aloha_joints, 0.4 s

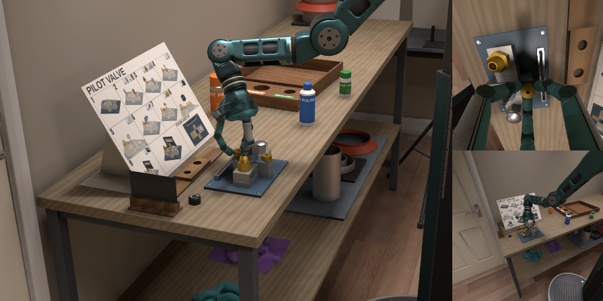R joints 29 34 52 34 -109 59, 492 -167 919, 0 0 -100, 10 -99 0, 24, tips 0 -21 152, 18 10 152, -17 10 152. Torso joints 829. Base. Camera 1144 1322 1636, -35 -85 -40, -92 40 -3
[0.514, 0.597, 0.915, 0.588, -1.899, 1.038, 0.17, 0.000, -0.021, 0.152, 0.018, 0.010, 0.152, -0.017, 0.010, 0.152, 0.829, 0.000, 0.000, 0.000]

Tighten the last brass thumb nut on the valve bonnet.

[0.543, 0.448, 1.178, 0.696, -1.654, 1.556, 0.04, 0.000, -0.016, 0.150, 0.009, 0.005, 0.148, -0.008, 0.005, 0.148, 0.829, 0.000, 0.000, 0.001]
